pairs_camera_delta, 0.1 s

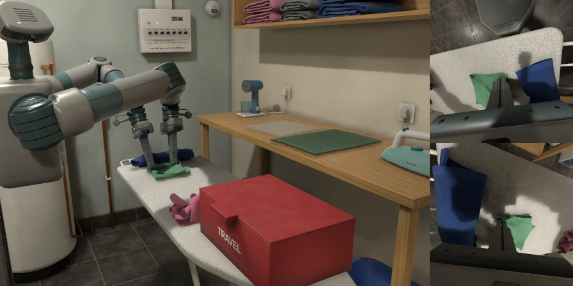R -165 74 1545, 7 99 -11, 46 -13 -88, 3. L -250 85 1503, 28 96 -1, -38 12 92, 3. Base. Camera 1369, -2 -97 -25

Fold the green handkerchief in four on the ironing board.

R: position x=+0 y=+0 z=+0 grip=+11 | L: position x=+0 y=+1 z=+0 grip=+11 | base forward=+0 left=+0 turn_left=+0.0
